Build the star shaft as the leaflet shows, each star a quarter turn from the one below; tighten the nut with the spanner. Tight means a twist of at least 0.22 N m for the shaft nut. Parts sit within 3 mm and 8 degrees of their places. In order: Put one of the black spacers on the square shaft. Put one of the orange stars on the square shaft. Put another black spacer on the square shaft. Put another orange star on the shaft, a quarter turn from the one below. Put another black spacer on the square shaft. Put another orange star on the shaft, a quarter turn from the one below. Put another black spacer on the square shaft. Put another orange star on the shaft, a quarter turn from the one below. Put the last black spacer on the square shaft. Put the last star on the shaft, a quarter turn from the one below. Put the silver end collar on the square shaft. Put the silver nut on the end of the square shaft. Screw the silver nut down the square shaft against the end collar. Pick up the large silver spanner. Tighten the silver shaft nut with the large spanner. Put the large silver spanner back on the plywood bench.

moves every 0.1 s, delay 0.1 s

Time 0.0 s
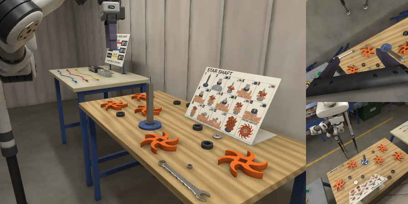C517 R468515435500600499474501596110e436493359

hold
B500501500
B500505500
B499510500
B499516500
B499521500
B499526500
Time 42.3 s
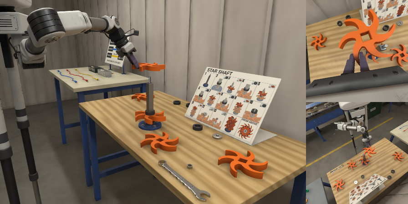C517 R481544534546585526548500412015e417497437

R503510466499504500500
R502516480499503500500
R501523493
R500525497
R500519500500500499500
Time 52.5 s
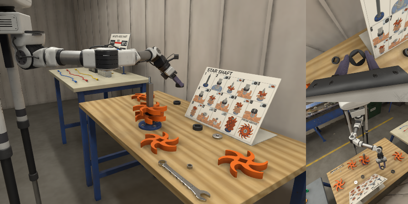C517 R540572568565574515522500403046e455527483

R473463464500502501500e484475461
R472463464500502501500e482480462
R472463464500502501500e481481465
R472464464500503500500e479481466
R472466464e476480466
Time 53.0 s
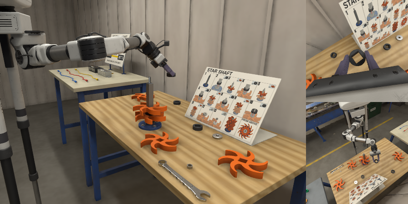C517 R526554550566574513519500402046e447516464

R471472463500502500500e474484466
R470479461500502501500
R470488461500502501500
R470496461500502501500
R471502462500502500500
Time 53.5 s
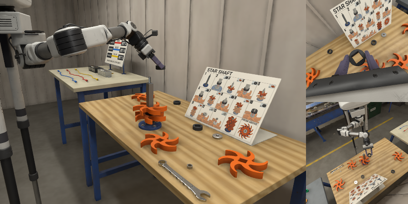C517 R511543532566574510515500401046e433509446

R471505463500503500500
R476509469
R485515480
R494521491
R498526497
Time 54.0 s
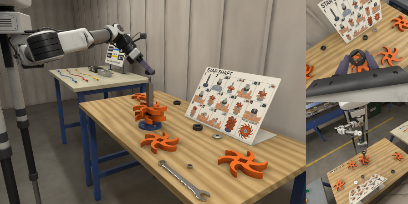C517 R499548517567574508512500401046e418512433

R500523500
R500514500
R500505500
hold
R500500500
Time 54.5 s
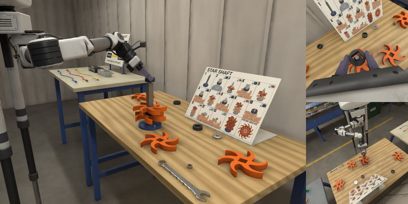C517 R499555517567574508512500401046e418517432

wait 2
R500504500499501500500
R499507500499502500500
R499509500
R500511500
R500520500
